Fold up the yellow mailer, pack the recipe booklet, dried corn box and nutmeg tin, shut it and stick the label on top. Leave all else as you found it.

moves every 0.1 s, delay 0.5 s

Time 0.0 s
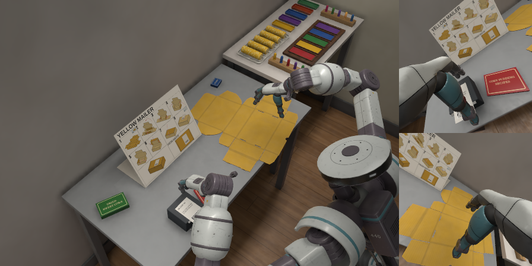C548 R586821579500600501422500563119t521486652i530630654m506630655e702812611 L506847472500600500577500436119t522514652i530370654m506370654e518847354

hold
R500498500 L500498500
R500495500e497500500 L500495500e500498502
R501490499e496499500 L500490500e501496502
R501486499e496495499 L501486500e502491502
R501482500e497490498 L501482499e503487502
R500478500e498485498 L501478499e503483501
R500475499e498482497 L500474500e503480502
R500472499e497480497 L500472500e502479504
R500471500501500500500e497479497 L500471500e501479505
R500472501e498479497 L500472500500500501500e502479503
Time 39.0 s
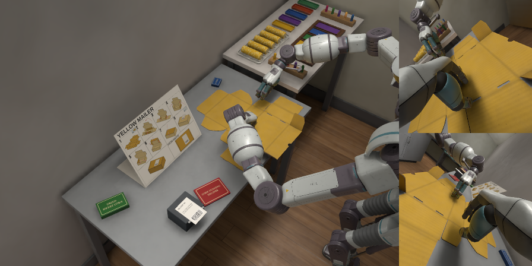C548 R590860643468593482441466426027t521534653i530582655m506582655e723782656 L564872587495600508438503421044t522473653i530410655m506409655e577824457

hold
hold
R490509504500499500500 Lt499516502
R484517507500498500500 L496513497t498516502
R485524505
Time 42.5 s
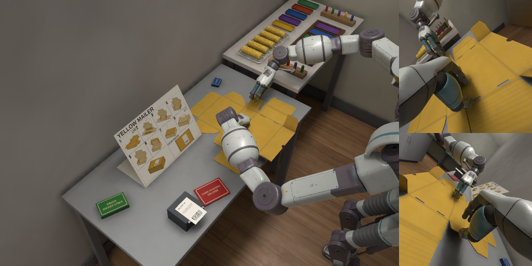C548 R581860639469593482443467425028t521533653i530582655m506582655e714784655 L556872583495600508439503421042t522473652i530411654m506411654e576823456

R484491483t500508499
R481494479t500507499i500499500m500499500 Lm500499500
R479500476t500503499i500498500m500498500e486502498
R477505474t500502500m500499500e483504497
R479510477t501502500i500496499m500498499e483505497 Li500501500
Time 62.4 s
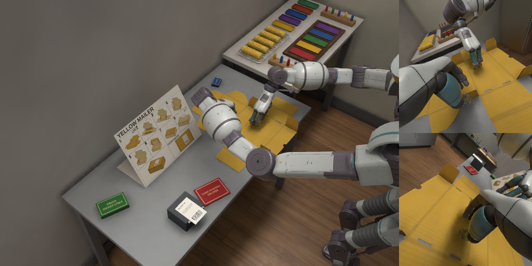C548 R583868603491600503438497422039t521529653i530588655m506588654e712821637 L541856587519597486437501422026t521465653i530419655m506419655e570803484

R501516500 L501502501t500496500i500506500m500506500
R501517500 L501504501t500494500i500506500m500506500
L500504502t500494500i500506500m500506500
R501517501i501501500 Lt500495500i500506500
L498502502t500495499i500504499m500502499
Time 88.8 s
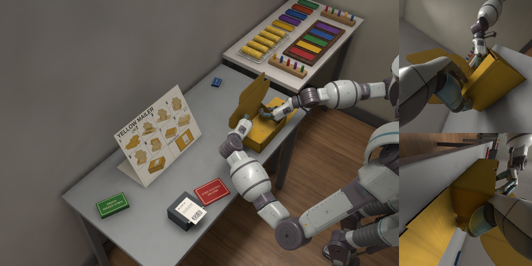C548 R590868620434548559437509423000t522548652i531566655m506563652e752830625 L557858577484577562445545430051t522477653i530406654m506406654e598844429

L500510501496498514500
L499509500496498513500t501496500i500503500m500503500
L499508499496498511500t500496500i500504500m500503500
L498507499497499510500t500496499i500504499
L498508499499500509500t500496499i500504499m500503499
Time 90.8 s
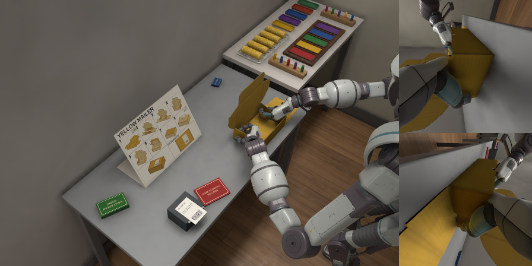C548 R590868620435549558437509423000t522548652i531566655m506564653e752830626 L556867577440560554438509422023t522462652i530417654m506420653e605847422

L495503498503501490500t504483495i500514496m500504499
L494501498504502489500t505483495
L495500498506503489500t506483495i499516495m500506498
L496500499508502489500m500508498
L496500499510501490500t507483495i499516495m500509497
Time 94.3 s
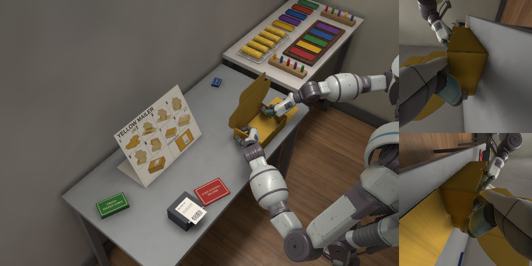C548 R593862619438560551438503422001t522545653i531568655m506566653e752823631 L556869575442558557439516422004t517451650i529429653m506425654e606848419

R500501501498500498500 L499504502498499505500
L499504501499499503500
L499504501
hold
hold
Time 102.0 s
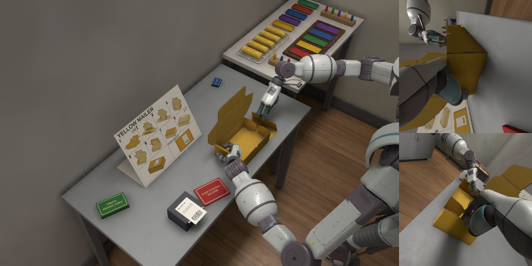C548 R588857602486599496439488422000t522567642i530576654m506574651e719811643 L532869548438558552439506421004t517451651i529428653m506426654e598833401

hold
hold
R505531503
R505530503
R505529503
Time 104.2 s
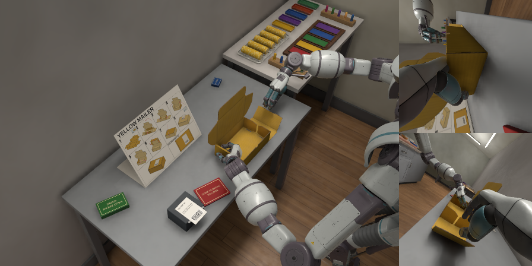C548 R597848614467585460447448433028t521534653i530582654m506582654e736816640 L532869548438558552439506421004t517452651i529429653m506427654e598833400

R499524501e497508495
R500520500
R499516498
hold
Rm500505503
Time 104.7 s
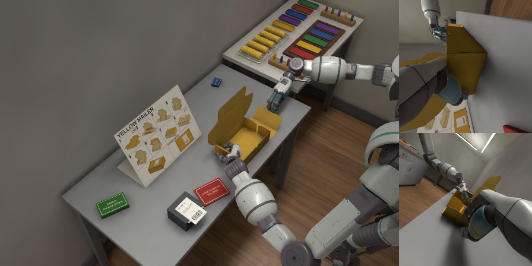C548 R602864620467585459447447434027t521534653i530582654m506582654e738820637 L532869548438558552439506421004t517451651i529429653m506426654e598833400

Rm500506503
R495510495m500508504
R492510491
R489509487m499509504
R486510484m499510504
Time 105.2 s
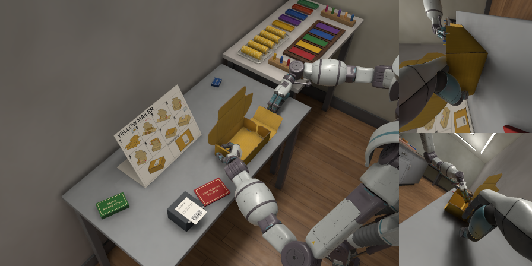C548 R603867622464584458448445435025t521534653i530582654m506577652e739821636 L532869548438558552439506421004t517452651i529429653m506427654e598833401

R485510483m499511505
R485507483m499510505
R486501485
R487480490m500499500
R489476488m500498499e494490508
R486478484m500497498e492493506
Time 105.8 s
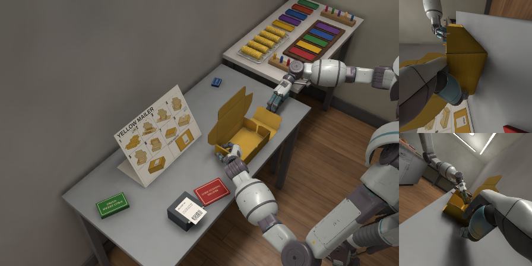C548 R600864619463583458449444435027t521534653i530582654m506583654e737823635 L532869548438558552439506421004t517452651i529429653m506427654e598833401

R483481481m500497498e489496503
R480488478m500497499e486501500
R479493476t500502500i500499500m500496499
R480504477m500498499
R483511481500500500500t501507498i500497499m500497498
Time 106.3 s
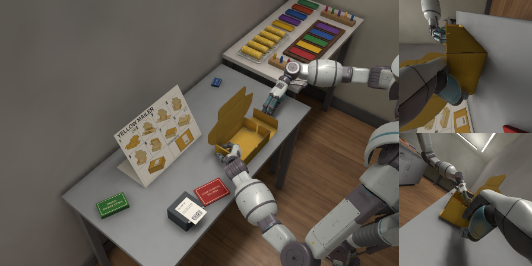C548 R594859611467585459447447434029t521534653i530582654m505586657e733821637 L532869548438558552439506421004t517452651i529429653m506427654e598833400

R491516492503500497500m500499499
R500514502508500494500t500505499i500497500m500498500
R506511510512500490500i500498500
R508510510515500488500t500501500
R506509508519500487500t500501500i500498500m500499500
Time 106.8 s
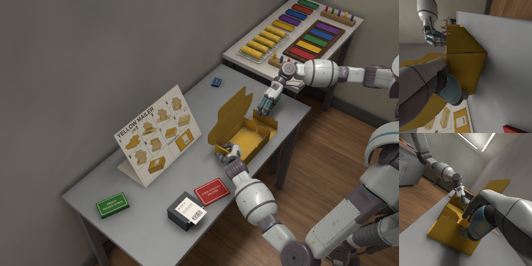C548 R586854601467585459447447434026t521535654i530581654m506581655e726822637 L532869548438558552439506421004t517452651i529429653m506427654e598833401

R505510505521501487500t500502500m500499500e488476515
R503508502519501490500e488481511
R503506502515501493500t500503500i500498500m500498500e492487507
R503504502507500498500t500504499i500497499m500498499
R503502503499500502500t500505499i500497499m500497499
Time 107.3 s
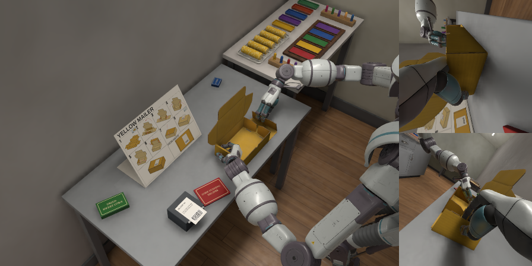C548 R587860602478594473442465427017t522541652i530578654m506579654e723818640 L532869548438558552439506421004t517452651i529429653m506427654e598833400

R503502503495500504500t500506498i500496499m500497499
R502501503494500504500t501506499
R501501502496500503500t501505499i500497500m500498500
Rt501505499i500497499m500498500
Rt501506498i500496499m500497500
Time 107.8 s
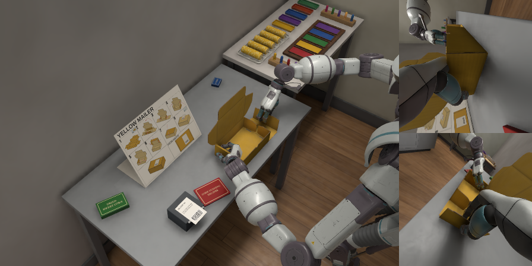C548 R590864604491600500438494422011t522544652i530574654m506577654e720810644 L532869548438558552439506421004t517452651i529429653m506427654e598833401

Rt501507498i500496499
Rt501507498i500496499m500497500
Rt501508497i499495498m500498499
R498502500t501509497i499493498m500497499
Rt501510497
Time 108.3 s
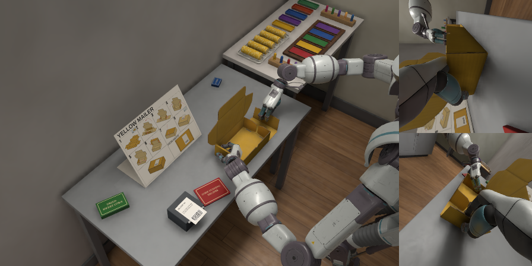C548 R591864605485599494438486423002t522549651i530570653m506573653e724810644 L532869548438558552439506421004t517452651i529429653m506427654e598833401

Rt501510497i500492498m501497499
R498502501t502512496i500491497m501496499
Rt502513495i500490496
Rt502514495i500490496m500495498
R498500500t502516494i500489496
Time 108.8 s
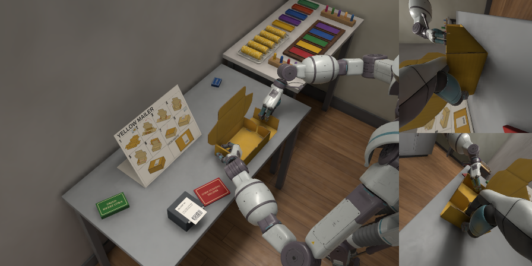C548 R591864605486599494438486423000t522551651i529569653m506571653e723810644 L532869548438558552439506421004t517452651i529429653m506427654e598833401

R497496499501500498500m500495498
R496491498503500497500t502517493i499488495
R494486496505500496500t502518493i499487495m500494498
R492483493506500495500t502519492
R489481490507500493500t502520492i499486494m500493497
R487481487509500492500t502521491i499485494
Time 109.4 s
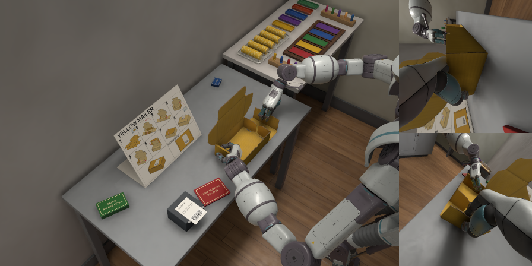C548 R591864605486599494438486423000t522551651i530569653m506570653e723810644 L532869548438558552439506421004t517452651i529429653m506427654e598833401

R484481483511500491500t503522491m501492497
R481482480513500490500t503523490i500484493m501492496
R478486477514500488500
R476491474515500487500
R473496471517500485500e428490482
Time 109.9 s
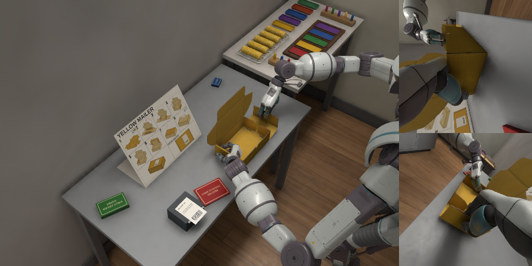C548 R589856602495600504437500422000t522551651i529569653m506570654e713807646 L531869548438558552439506421004t517452651i529429653m506427654e598833400

R473499471517500486500t502515495i500489496m500495498e430489479
R478500477513500489500t500504499i500497499m500499499
R487501486508500494500t500499500i500501500m500501500
R494500496
R499498503499500501500t500499499i500500499
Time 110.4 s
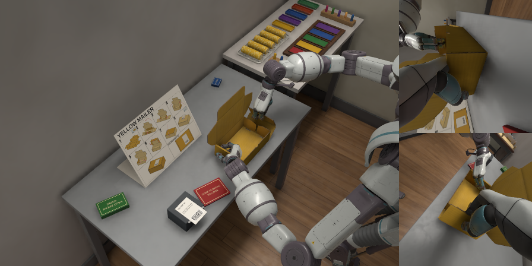C548 R581848592513595528440530426000t522552651i529568653m506570654e684803641 L532869548438558552439506421004t517452651i529429653m506427654e598833401

R502495506495500503500i500501500m500501500
R504491508493500505500t500499500i500502500m500502500
R507489510491500507500t500494500i500506500m500505500
R510488514487500510500t500486501i500510500m500509500
R514487521479500513500t500480501i500513500m500511500
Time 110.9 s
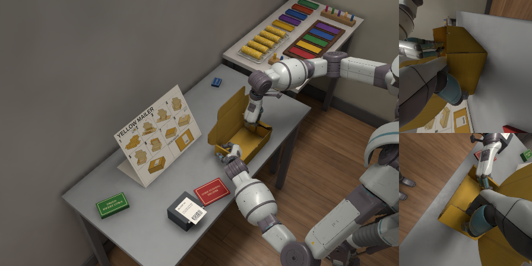C548 R575847584525587543445550433001t522549652i529570654m506572654e669801635 L532869548438558552439506421004t517452651i529429653m506427654e598833401

R517486528472500517500t500481501i500513501m500512500
R520489534468501519500t500487501i500513501m500512500
R522494537467501520500t500490501i500512501m500512501
R524502538470500520500i500507500m500508500
R524509537474500520500
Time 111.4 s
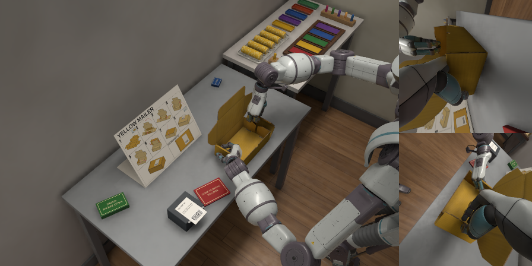C548 R578842588513595528441530426018t522540652i530578654m506578654e687802642 L532869548438558552439506421004t517452651i529429653m506427654e598833401

R521513534478501518500
R517513528483501514500
R509510517490501508500
hold
hold
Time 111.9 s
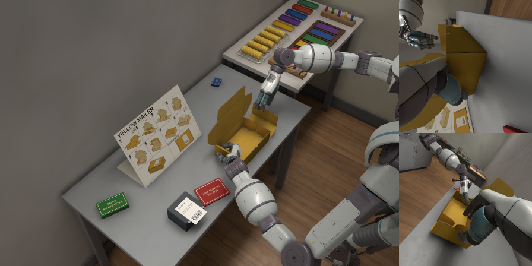C548 R587837601484597480440475424052t521522653i530595655m506594655e718808645 L532869548438559552439506421004t517452651i529429653m506427654e598833400

hold
hold
R499503501
R499513504498499500500e498503498
R498525507497498502500e496510494
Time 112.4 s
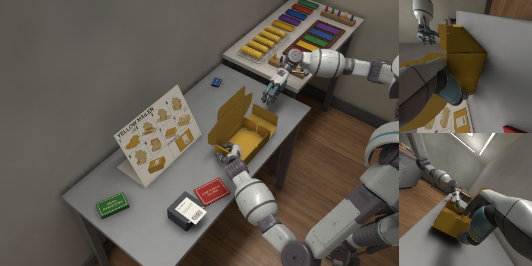C548 R593840612465584458448445435054t521520653i530595654m506595654e733816640 L532869548438558552439506421004t517452651i529429653m506427654e598833401

R494535509497499503500
R488537506499501503500
R477526494500505508500
R467513479501509513500
R464505471500510515500e496529475
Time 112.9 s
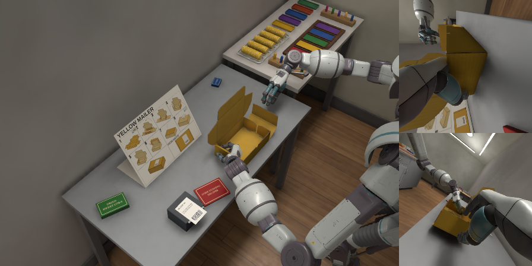C548 R593845613465583456449444435054t521520653i530595654m506595654e732818639 L532869548438558552439506421004t517452651i529429653m506427654e598833401

R465501471500510514500e494528475
R466501471502510511500e493522479
R467501469507510508500t500501500m500499500e493514487
R474501474515509503500i500499500
R481504480522509498500
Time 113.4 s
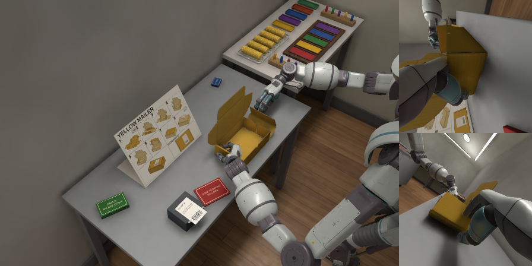C548 R581855608448575458453434441054t522520653i530595654m506595654e728831629 L532869548438558552440506421004t517452651i529429653m506427654e598833401

R488504487524509497500i501500500m500498500e496465531
R492507491521507498500t500506499i500498500m500499500e496468527
R495509494519506499500t500507499i500497500
R497510496516505500500i500496500
R498508496514504500500i500496500m500499500
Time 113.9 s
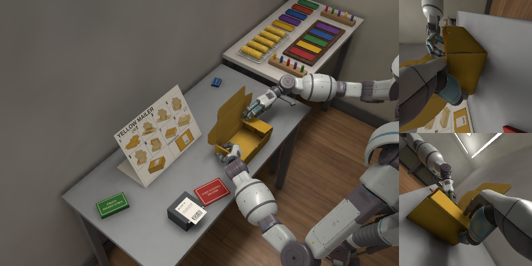C548 R567855595436574481450441436054t521520653i530595654m506595654e725833628 L532869548438558552440506421004t517452651i529429653m506427654e598833401

R498508498513502500500t501503500i500496500
R498508499513502500500t501503500m500498500
R499509499514502500500t501504500i500497499m500498500
R499510499514503499500t501504500m500498500
R499508501513503499500i500497500m500498500
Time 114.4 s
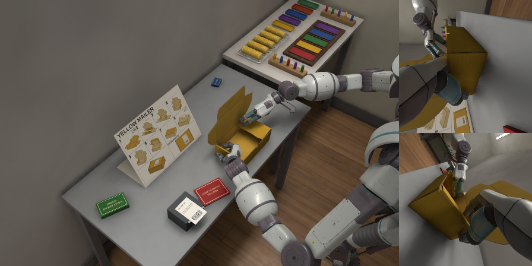C548 R565859593436576512442463427047t521525652i530593654m506593654e723826633 L532869548438559552440506421004t517452651i529429653m506427654e598833401

R499508502512502498500
R500508503511501499500t500503500m500498500
R500508502509500500500i500497500m500498500
R500511501508500503500t500503500i500496500
R499508500t500503500i500496500m500498500
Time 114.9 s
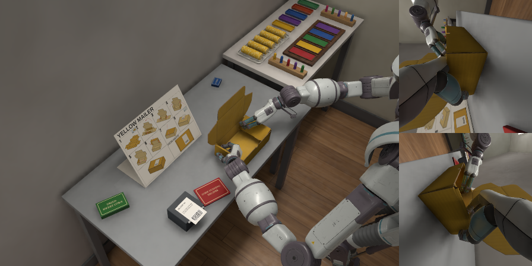C548 R565862593437571532439481423041t522529653i530590654m506591654e722833627 L532869548438558552440506421004t517452651i529429653m506427654e598833401

Rt500504499i500495499m500497500
Rt500505499i500494499m500497500
Rt500506499i500494499m500497500
Rt500505499i500494499m500497500 L499502501500500500500
R499501501t500505499i500493498m500497499
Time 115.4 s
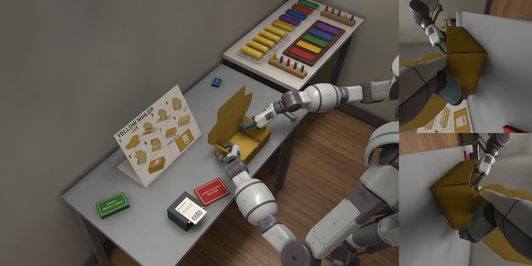C548 R566865594436564542439491421036t522532653i530588655m506588654e723836624 L532869548438558552439506421004t517452651i529429653m506427654e598833401

Rt500506499i500492498m500497499 L499502501
Rt501507498i500491498m500497499
Rt501508498
R500503500501500502500t501509498i500491499m500498500 L500505500
R502508499504500505500t501510498i500491498m500498500 L500509499501502502500
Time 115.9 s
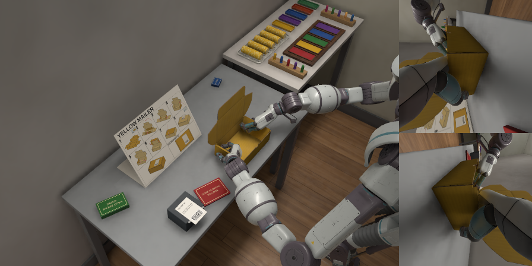C548 R565865594436564543439491421026t522538652i530585654m506583654e724837624 L531869548438559551440506420004t518452651i529429653m506427654e598833401

R503511498505501506500t501511497i500490498m500498500 L500512498
R502511499504501506500t502513497i500489498m500497500
R501509500499501504500i500488497 L500512499
R500505503494500501500t504513497i500488497m500497499
R500503505490499500500t505515496i500487497m500496499
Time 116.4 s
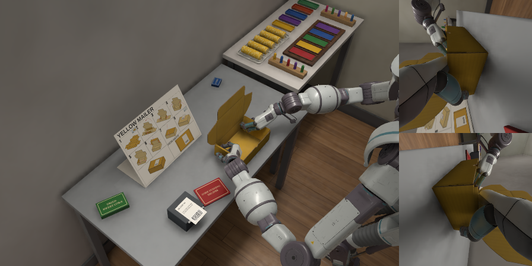C548 R565865594434560544439490421022t521539652i530583654m506580653e725838622 L531869548438558552439506421004t518452651i529429653m506427654e598833400

R500502506488498501500t506515496m500495499
R500501506488498503500t506515496i500485496
R500501505488498506500t507515495i499484495m500492497
R500502504488499507500
R500502504489500508500t507516495i499484495m500490496
